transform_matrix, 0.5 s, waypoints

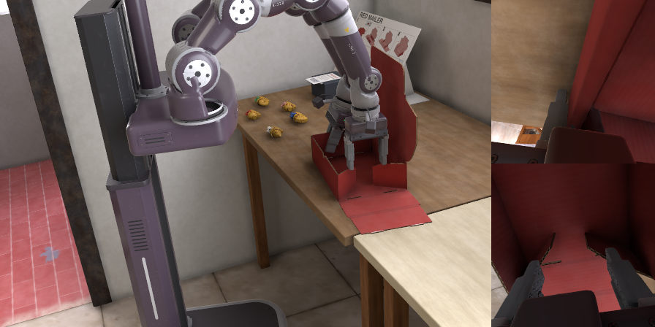R 464 -99 84, 0 0 -100, 100 6 0, 76. L 410 121 39, -36 3 -93, 8 -100 -6, 17. Base. Camera 122 -1425 754, 2 90 -43, 99 -8 -11
right matrix: -0.056 0.998 -0.002 0.464 0.998 0.056 0.004 -0.099 0.004 -0.002 -1.000 0.084; gripper: 0.076
left matrix: 0.928 0.075 -0.364 0.410 0.093 -0.995 0.032 0.121 -0.360 -0.063 -0.931 0.039; gripper: 0.017
base: 0.000 0.000 0.000

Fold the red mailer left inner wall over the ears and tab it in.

right matrix: -0.056 0.998 -0.009 0.463 0.998 0.056 0.006 -0.098 0.007 -0.009 -1.000 0.079
left matrix: 0.926 0.066 -0.372 0.408 0.094 -0.994 0.056 0.122 -0.366 -0.087 -0.927 0.037; gripper: 0.008
